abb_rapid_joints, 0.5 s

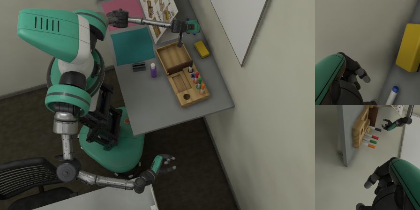R joints -4 59 -2 88 130 -54 -158, 493 -355 174, 88 22 -42, -24 97 1, 17, tips 15 24 124, 15 69 126, 6 44 74, -10 40 66, -21 39 59. L joints 21 44 -18 89 7 -71 12, 530 480 136, -8 54 -84, -99 -14 0, 19, tips 15 -23 124, 15 -71 126, 6 -43 74, -10 -40 66, -22 -39 59. Torso joints 448. Base. Camera 522 -734 1761, -8 39 -92, 99 11 -4
T_ROB_R: MoveAbsJ [-4.1,58.7,-1.6,88.4,129.7,-54.4,-158.0], vmax, fine, tool0;
T_ROB_R: g_MoveTo 17.5;
T_ROB_R: Set_thumb [15.0,24.0,124.3];
T_ROB_R: Set_index [15.3,69.4,125.7];
T_ROB_R: Set_middle [6.1,43.6,74.3];
T_ROB_R: Set_ring [-10.0,40.3,66.0];
T_ROB_R: Set_little [-21.0,39.5,59.4];
T_ROB_L: MoveAbsJ [21.4,44.0,-17.6,88.7,6.8,-71.2,12.4], vmax, fine, tool0;
T_ROB_L: g_MoveTo 19.3;
T_ROB_L: Set_thumb [15.2,-22.7,124.1];
T_ROB_L: Set_index [15.1,-70.9,125.5];
T_ROB_L: Set_middle [6.2,-43.3,74.3];
T_ROB_L: Set_ring [-9.9,-40.2,65.9];
T_ROB_L: Set_little [-21.7,-39.1,59.4];
Set_torso [448.3];
Set_base [0.0,0.0,0.0];

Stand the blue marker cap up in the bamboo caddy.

T_ROB_R: MoveAbsJ [-4.1,58.8,-1.5,88.4,129.7,-54.4,-158.0], vmax, fine, tool0;
T_ROB_R: g_MoveTo 17.3;
T_ROB_R: Set_thumb [15.0,24.5,124.3];
T_ROB_R: Set_index [15.2,69.6,125.6];
T_ROB_R: Set_middle [6.0,43.0,74.1];
T_ROB_R: Set_ring [-10.0,40.0,65.7];
T_ROB_R: Set_little [-21.4,38.8,58.7];
T_ROB_L: MoveAbsJ [31.8,36.6,-20.1,58.0,-5.6,-61.6,21.1], vmax, fine, tool0;
T_ROB_L: g_MoveTo 19.5;
T_ROB_L: Set_thumb [15.4,-22.4,124.1];
T_ROB_L: Set_index [14.9,-71.2,125.1];
T_ROB_L: Set_middle [6.1,-43.3,73.9];
T_ROB_L: Set_ring [-9.9,-40.2,66.0];
T_ROB_L: Set_little [-21.4,-39.1,59.5];
